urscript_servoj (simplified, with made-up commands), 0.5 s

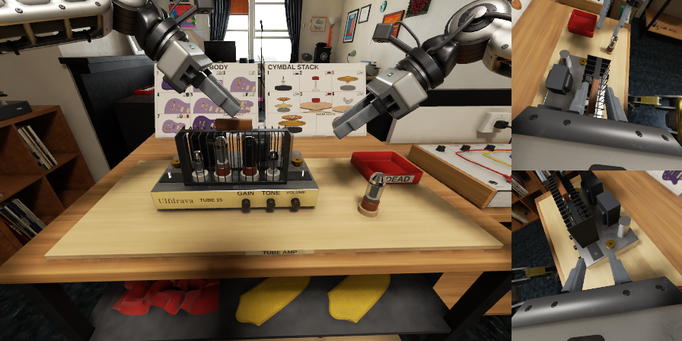R joints 111 46 -90 79 -48 73 -42, 524 -138 184, 15 69 -71, 97 -22 0, 42. L joints 125 33 -108 73 -29 70 -51, 514 68 223, 6 -71 -70, -100 -8 0, 31. Torso joints 232. Base. Head 3 30. Camera 130 5 310, 86 5 -50, 5 -100 0
right: servoj([1.9352, 0.8048, -1.5793, 1.3868, -0.8444, 1.2729, -0.7338])
right: rq_move(158)
left: servoj([2.1750, 0.5836, -1.8839, 1.2654, -0.5109, 1.2295, -0.8975])
left: rq_move(183)
set_torso([0.232])
set_base([0.000, 0.000, 0.0000])
set_head([0.0524, 0.5248])

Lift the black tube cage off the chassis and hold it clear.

left: servoj([2.1542, 0.6010, -1.9197, 1.3187, -0.5165, 1.1737, -0.9205])
left: rq_move(207)
set_base([0.000, 0.000, 0.0001])
set_head([0.0504, 0.5248])
